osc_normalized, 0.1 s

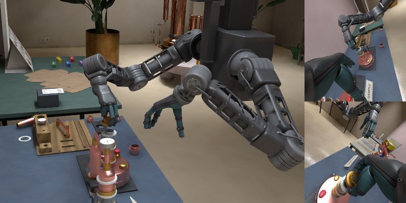R 516 30 262, -1 1 -100, -18 98 1, 47, tips 14 15 125, 24 77 126, 6 78 126, -10 42 56. L 390 299 332, 0 0 -100, -58 82 0, 96, tips 15 12 123, 21 -106 124, 4 -106 125, -13 -107 122. Base. Camera 839 1360 851, -33 -88 -35, -94 33 5

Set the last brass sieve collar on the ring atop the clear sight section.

[-0.005, 0.004, -0.027, 0.000, 0.000, 0.000, 0.32, 0.000, 0.000, 0.000, 0.000, 0.000, 0.000, 0.000, 0.000, 0.000, 0.000, 0.000, 0.000, 0.000, 0.000, 0.000, 0.000, 0.000, 0.000, -1.00, 0.000, 0.000, 0.000, 0.000, 0.000, 0.000, 0.000, 0.000, 0.000, 0.000, 0.000, 0.000, 0.000, 0.000, 0.000]
